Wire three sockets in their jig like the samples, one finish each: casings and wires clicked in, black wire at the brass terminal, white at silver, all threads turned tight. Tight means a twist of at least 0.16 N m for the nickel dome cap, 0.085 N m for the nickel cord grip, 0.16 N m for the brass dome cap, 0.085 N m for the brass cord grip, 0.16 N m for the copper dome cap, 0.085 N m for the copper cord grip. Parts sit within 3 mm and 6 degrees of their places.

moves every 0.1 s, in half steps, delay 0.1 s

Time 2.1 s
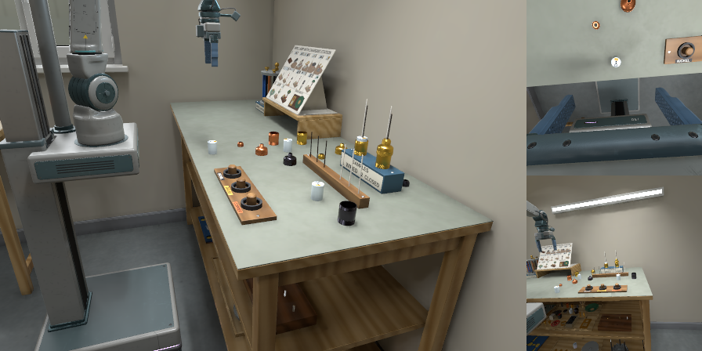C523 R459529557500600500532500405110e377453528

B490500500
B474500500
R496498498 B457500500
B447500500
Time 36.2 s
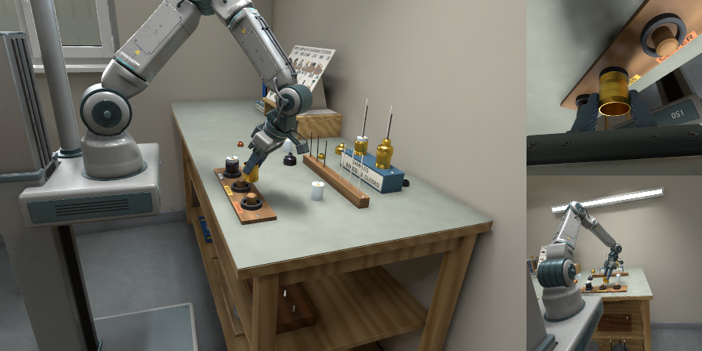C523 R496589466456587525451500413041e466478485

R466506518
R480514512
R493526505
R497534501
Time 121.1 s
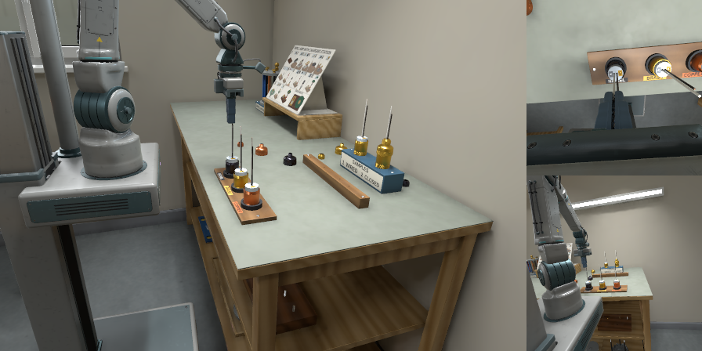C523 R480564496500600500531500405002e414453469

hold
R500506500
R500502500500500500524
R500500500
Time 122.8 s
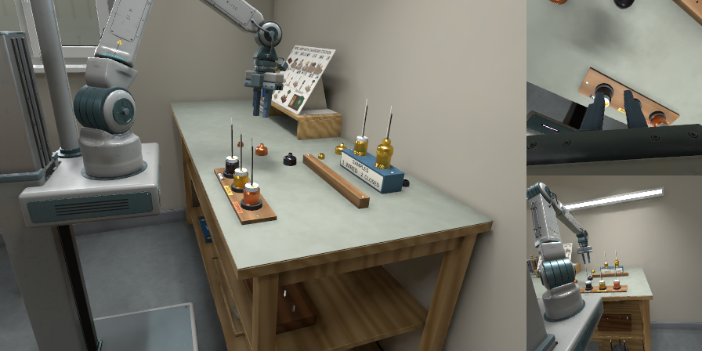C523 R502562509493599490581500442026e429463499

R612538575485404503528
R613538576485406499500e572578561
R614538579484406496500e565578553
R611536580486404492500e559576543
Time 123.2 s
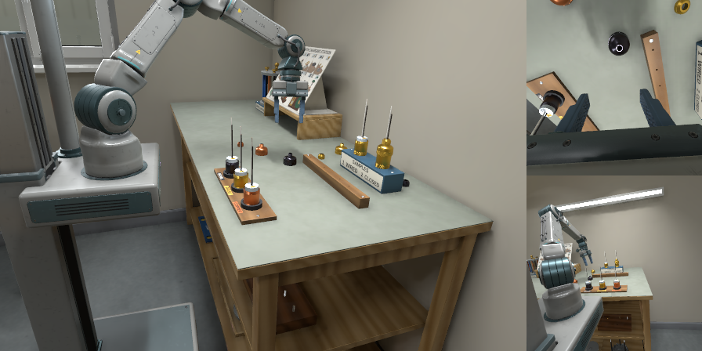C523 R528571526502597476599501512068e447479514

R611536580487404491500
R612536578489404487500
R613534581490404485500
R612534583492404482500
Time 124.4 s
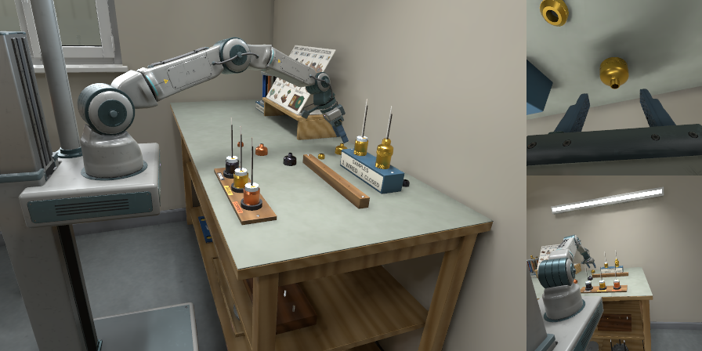C523 R581594562549587505489500599068e479518516

hold
hold
R504522502500500500490
R508544502
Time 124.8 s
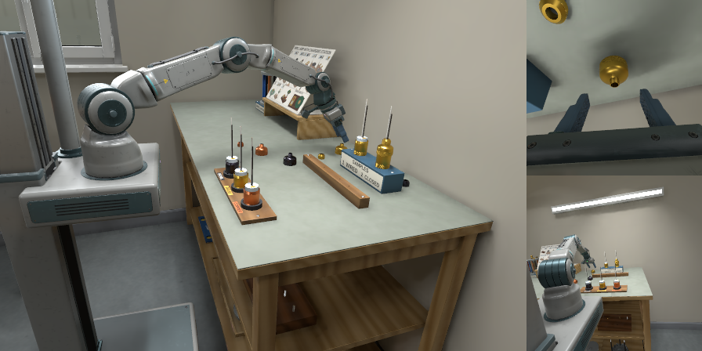C523 R581594562550587506489500599068e479518516

R508558502
R504552502
R500536500
R500520500
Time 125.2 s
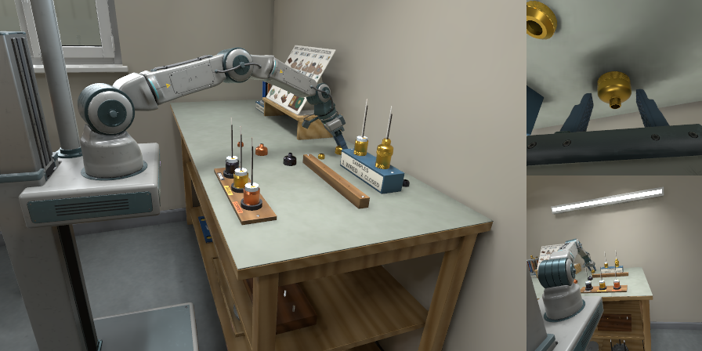C523 R582603563549587506489500599058e481525517

R500508500
hold
hold
R500500500500502500477
hold
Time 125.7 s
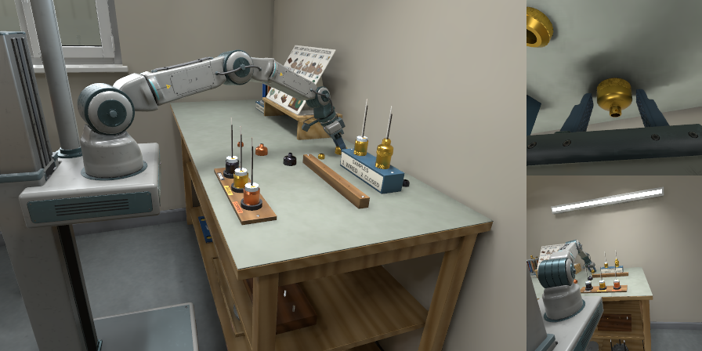C523 R582606563550587506488500599058e481527517

R500500500500500500500
hold
hold
hold
R500470500
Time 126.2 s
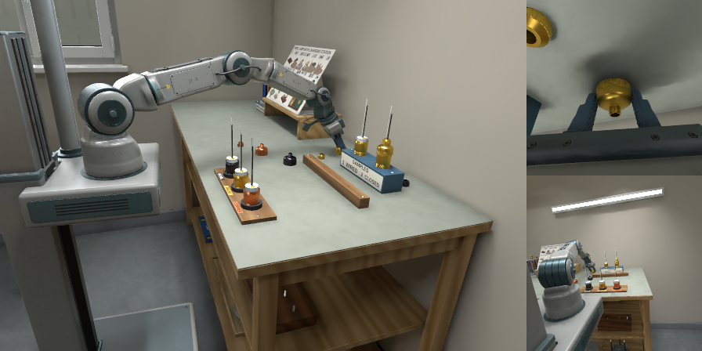C523 R582606563550587505489500599046e481527517

R496442495500502500500e485460503
R475430475500518500500e465426511
R449442450500536500500
R429448430500554500500
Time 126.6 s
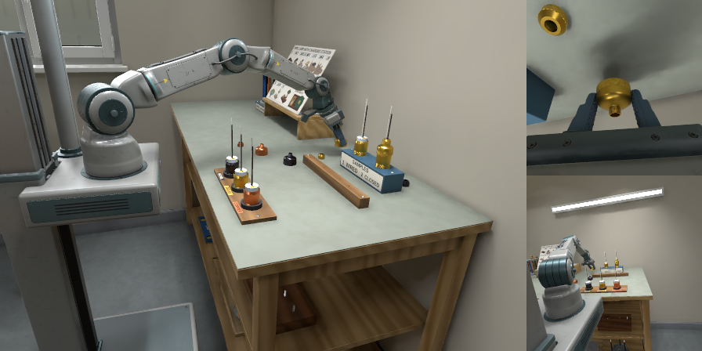C523 R579596560550587502497500600046e478519518

R416452415499564502500
R409456406497568501500
R409458404497570501500
R408456405497570501500e426446515
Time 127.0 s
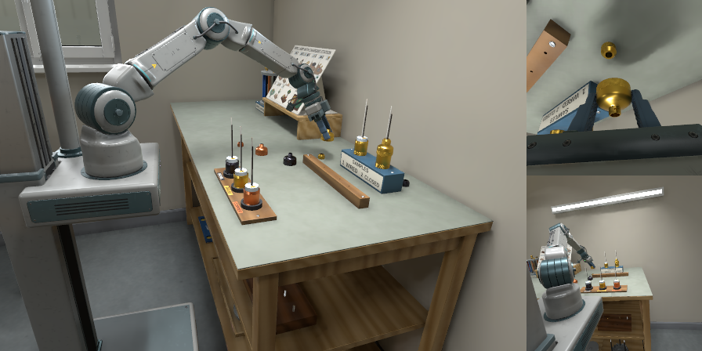C523 R562587543547586481539499592046e463500522

R408454405499570502500e434452510
R408456405499570502500
R408456405499570502500
R407456407497570501500
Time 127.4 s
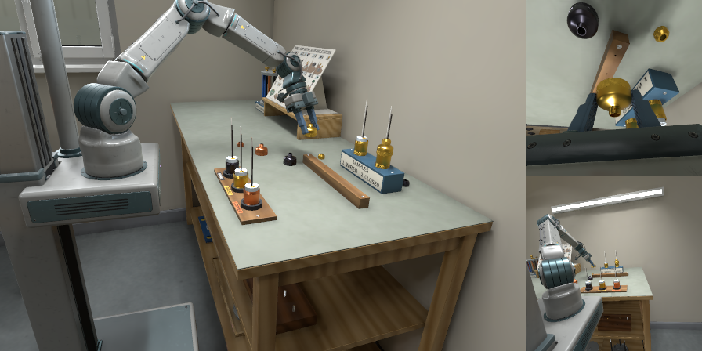C523 R543577525532587462577499564046e449489524

R409454408497570501500
R409454408499570502500e460464481
R409456408499570502500e464464478
R407456407499570502500e467462473
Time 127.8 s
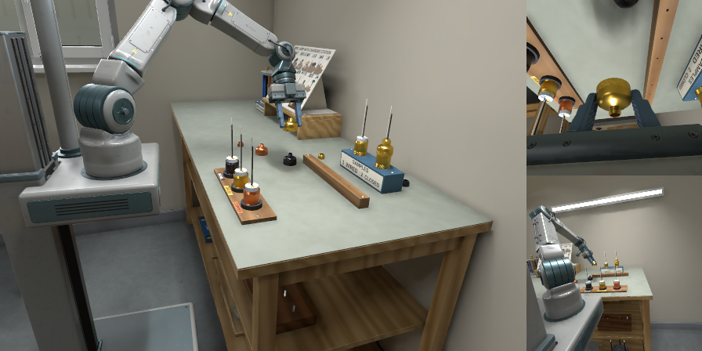C523 R524568507511587452598499521046e440480521

R406454409499568502500e470460466
R408454410499568502500e471462462
R414458415499566502500
R428468427499556502500
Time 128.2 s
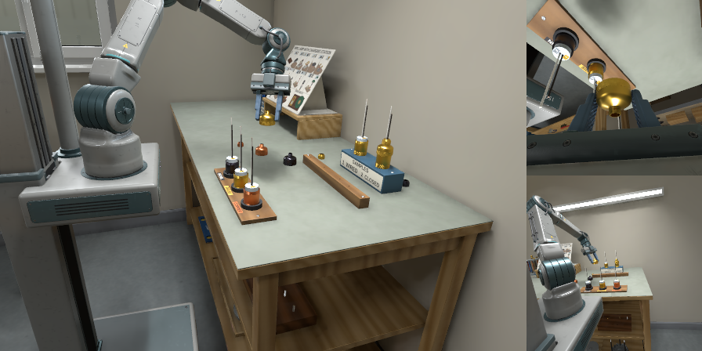C523 R507560492491587452598499479046e432472514

R445478446498542504500
R469488470497522501500
R490496490497508501500
hold
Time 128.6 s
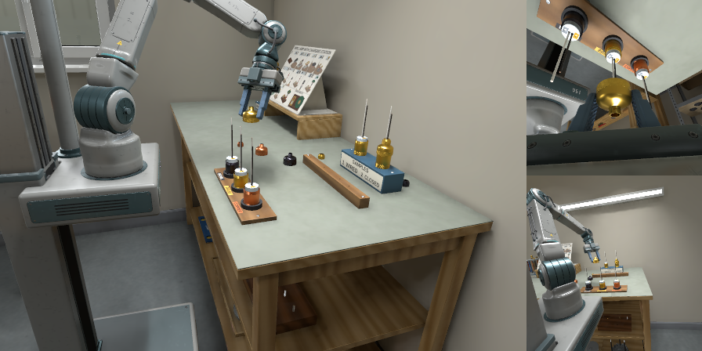C523 R495555481476587457587500451046e429467508

hold
hold
hold
R488500476
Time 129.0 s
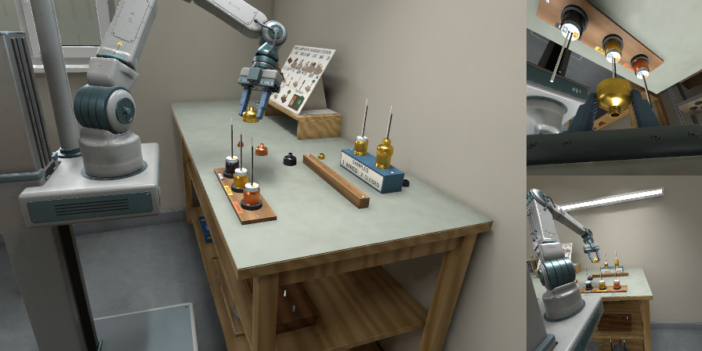C523 R495555481475586456587500451046e429467508

R475500450
R469500438e481478467
R475502446e485484474
R485508469500500500500e493492487
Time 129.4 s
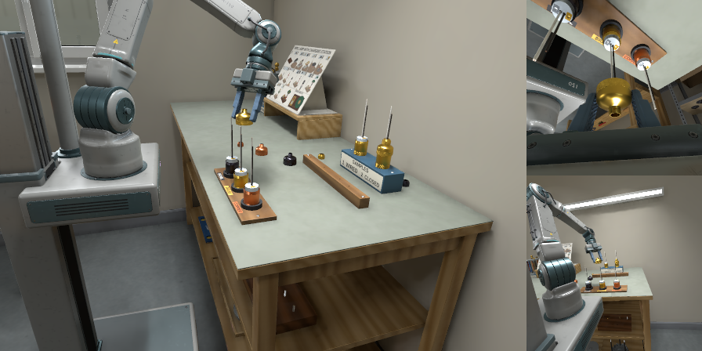C523 R490556472475587457587500451046e427464504

R493514487
R499524497
R500536500
R500540500
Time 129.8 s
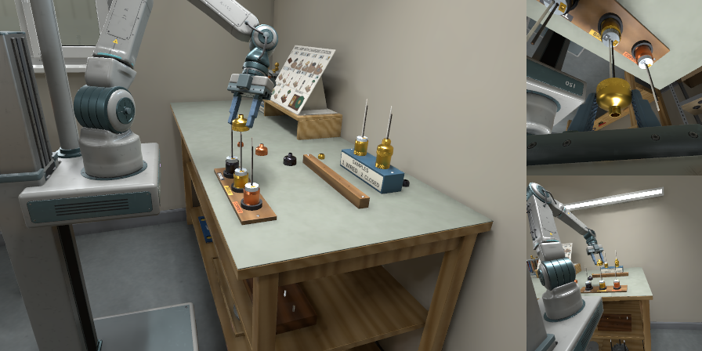C523 R488559469475587456587500450046e427464503

R500540500
R499542502
R500542500
R500546500
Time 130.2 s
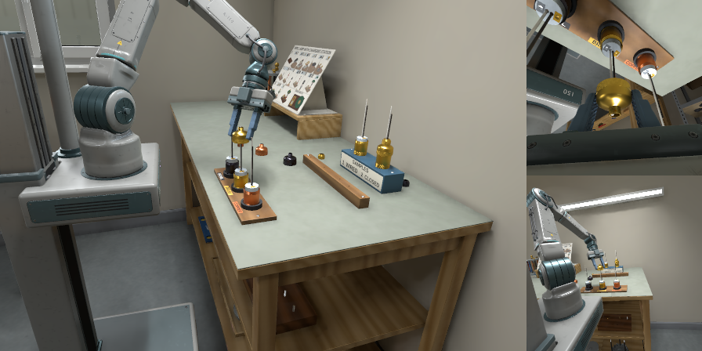C523 R488568469475586456587500451046e430467507

R500550500
R500564500e530532532
R500572500e536538535
R501568498e534536530
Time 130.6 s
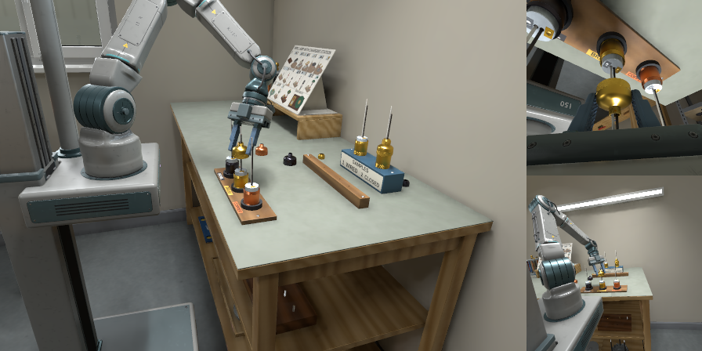C523 R488580469475586456587500451046e436471511

R500554500e528526520
R500536500e520518513
R500526500e514512508
R500518500e511510506
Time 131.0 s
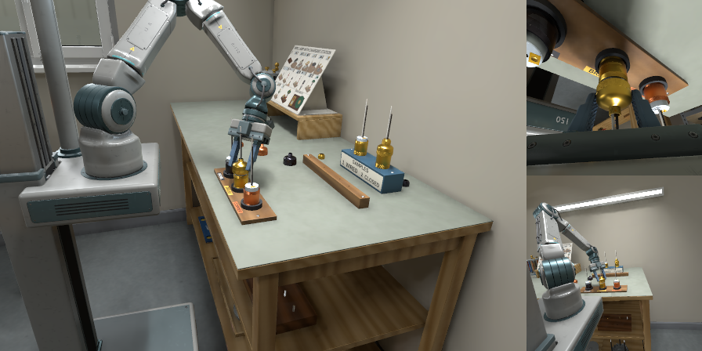C523 R488589469475586456587500451046e442477516

R500514500e507508504
Re505506503
hold
hold
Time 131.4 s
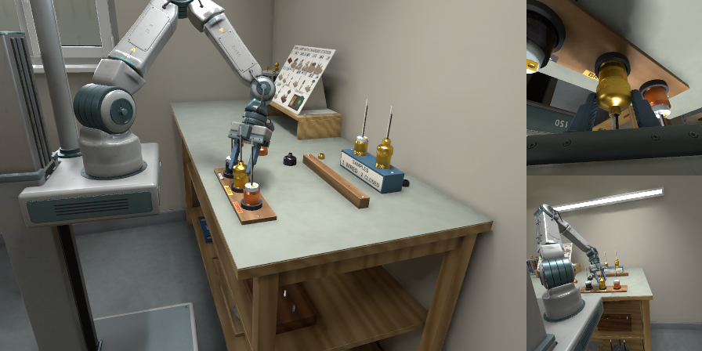C523 R488591469475586456587500451046e443479517

R498502499
R500496500
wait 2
R500502500
R500506500
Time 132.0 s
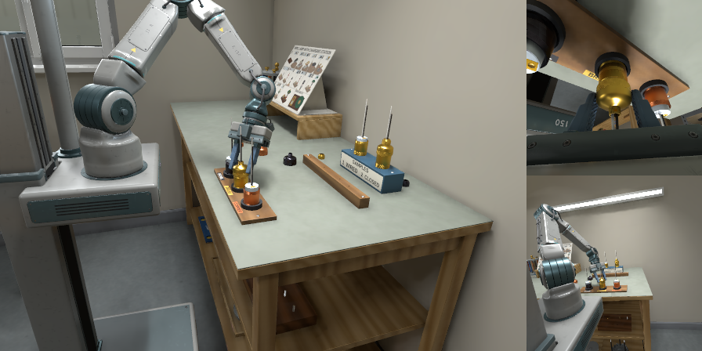C523 R488591469476586456587500451046e443479517

hold
hold
R500502500
R500498500
R499496502
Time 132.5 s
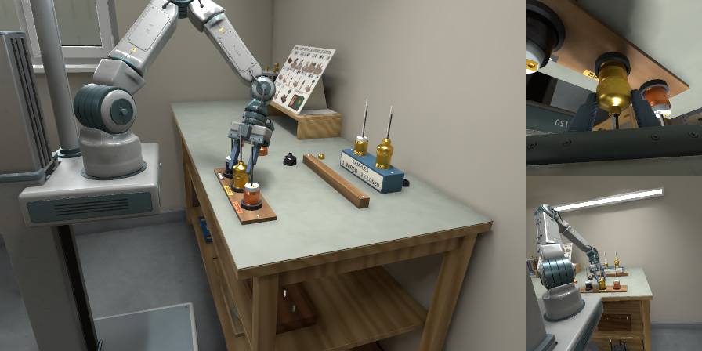C523 R488591469475586456587500451046e443479517

R499498502
R500504500
R500510500
R500508500
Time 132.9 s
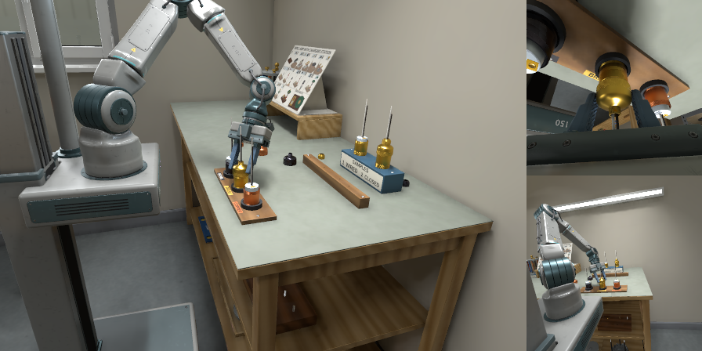C523 R488591469475586456587500451046e443479517

hold
hold
R499502502
R499496502
hold
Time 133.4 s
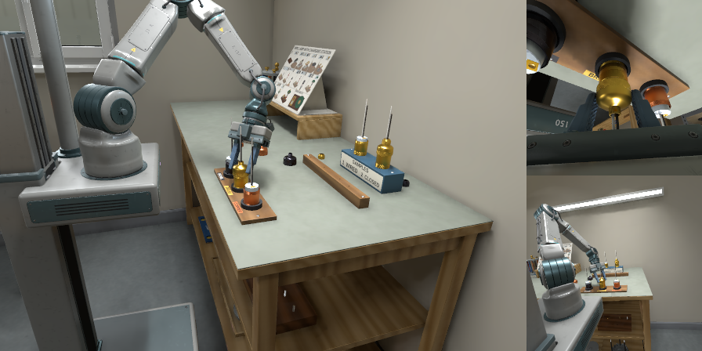C523 R488591469476586456587500451046e443479517

hold
hold
R501504503
R501510503
hold
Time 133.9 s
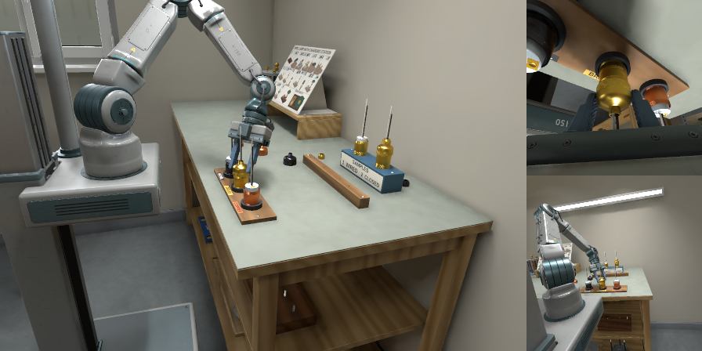C523 R488591469476586456587500451046e443478517

hold
R501502503
R500496504
hold
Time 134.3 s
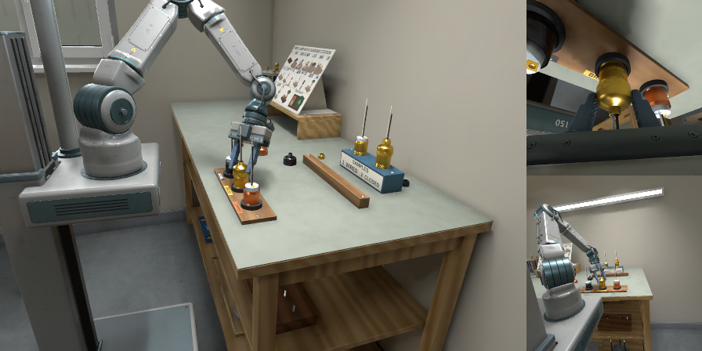C523 R488591469475586456587500451046e443479517

R500498504
R500504504
R500510504
hold
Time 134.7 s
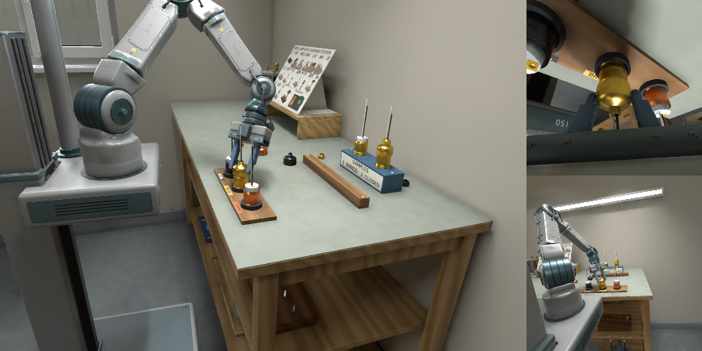C523 R488591469475586456587499451046e443479517

hold
R500502504
R500496504
hold
R501496507
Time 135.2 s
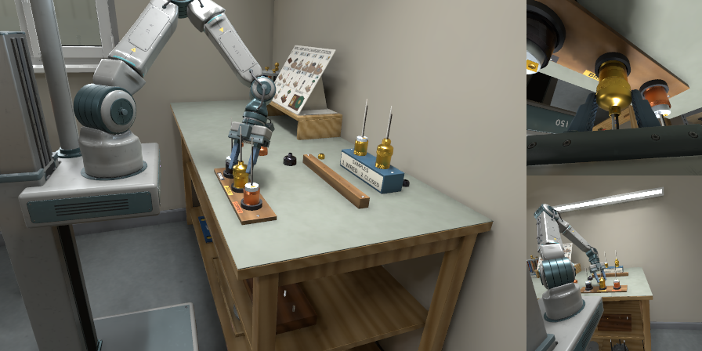C523 R488591469475586456587499451046e443479517

hold
hold
R501504507
R501510507
hold
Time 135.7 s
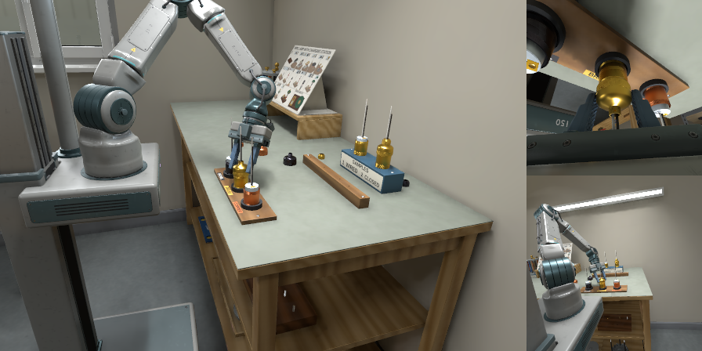C523 R488591469475586456587499451046e443479517

hold
R501502507
R501496507
Re495498502
hold
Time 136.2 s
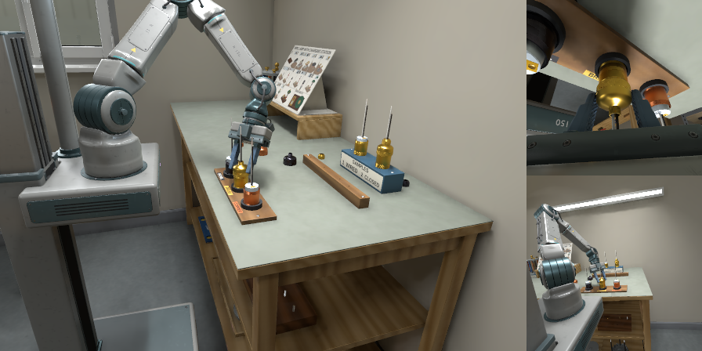C523 R488591469475586456587499450046e443479517

R501504507
R501508507
R500508509
hold
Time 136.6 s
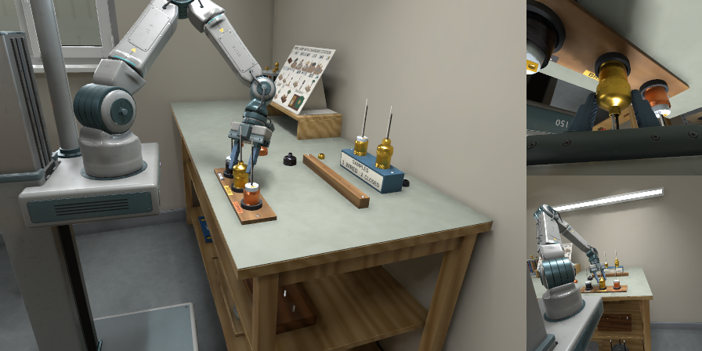C523 R488591469475586456587499451046e443479517

hold
R500500509
R500496509
R500494509
hold
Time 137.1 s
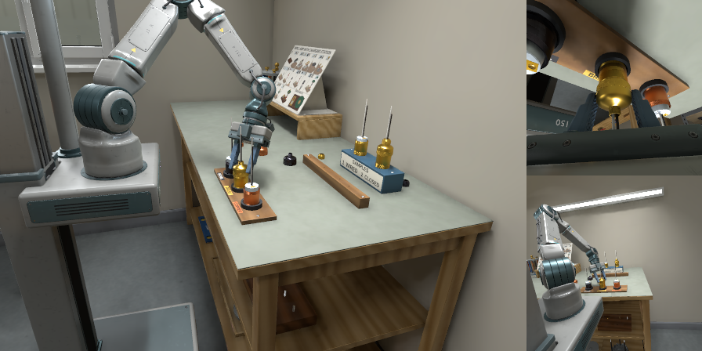C523 R488591469475586455587499451046e443479517

hold
R500500509
hold
hold
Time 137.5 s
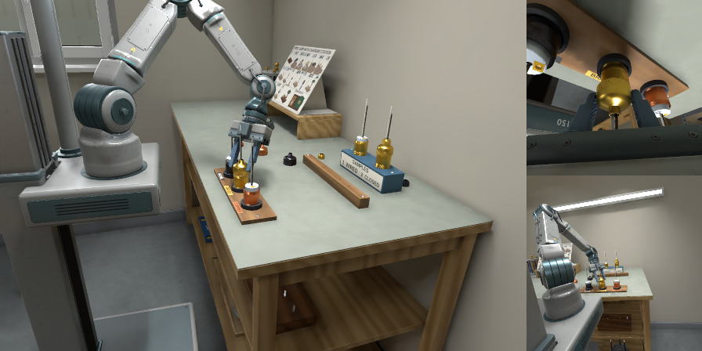C523 R488590471476586456587499451046e442478517

R500506500
R500510500
R500512500
hold
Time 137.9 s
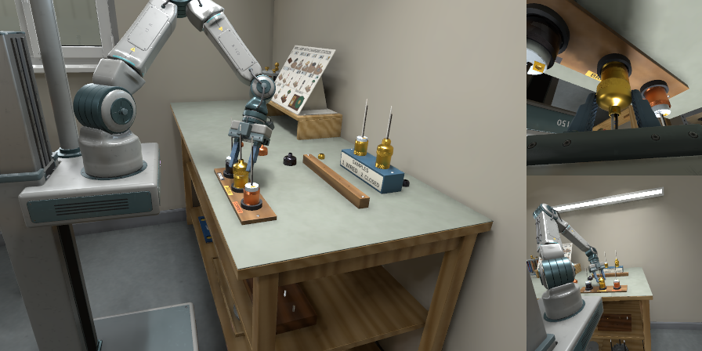C523 R488590471476586456587499451046e443478517

hold
R500504500
R500496500
hold
R500496500
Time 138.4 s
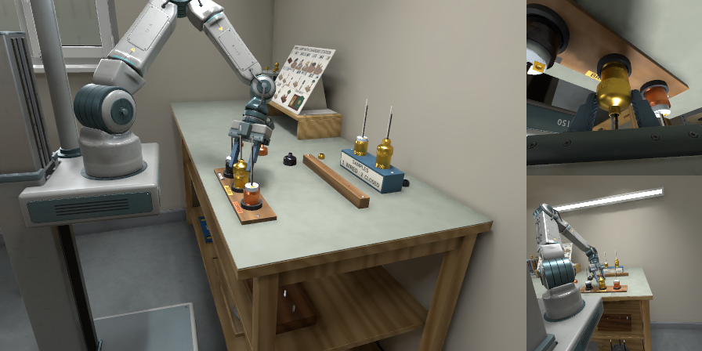C523 R488590471476587456587500451046e442478517

R500504500
R502508501
R500508500
hold
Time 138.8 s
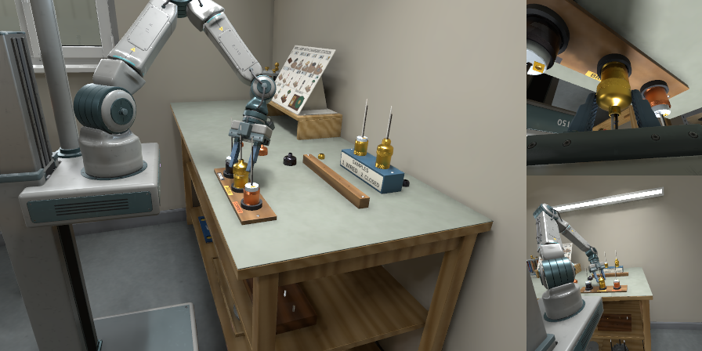C523 R488590471475586456587500451046e443478517

hold
R500500500
R500496500
hold
R501496498
hold
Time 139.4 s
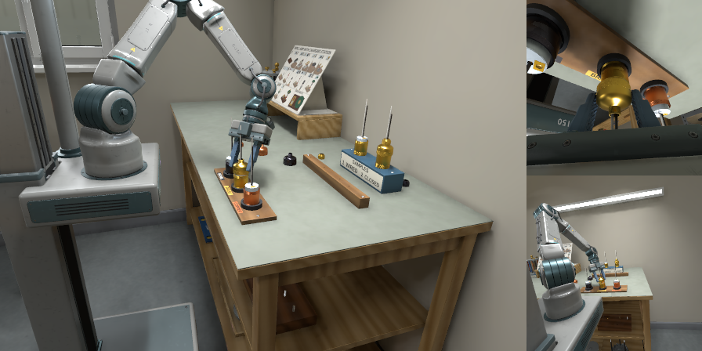C523 R488590471475587456587500451046e442478516

hold
hold
R500506500
R500510500
